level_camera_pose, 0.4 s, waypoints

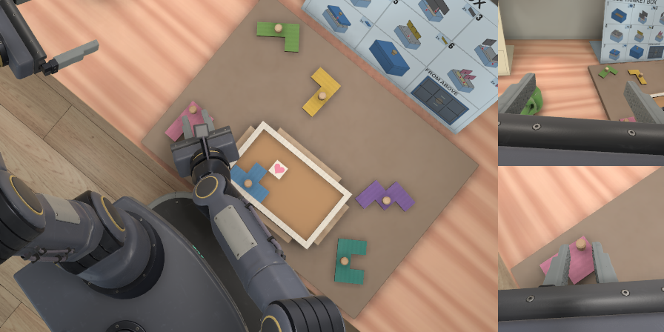R -90 1312 159, -22 70 68, 95 0 31, 27. L -273 1098 297, 79 39 47, 54 -10 -84, 110. Camera 1384, 1 100 6, 100 -1 0
R478828290478570568595500531027 L432775324579539547554490416110

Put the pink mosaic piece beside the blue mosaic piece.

R476833294481570568596500527027
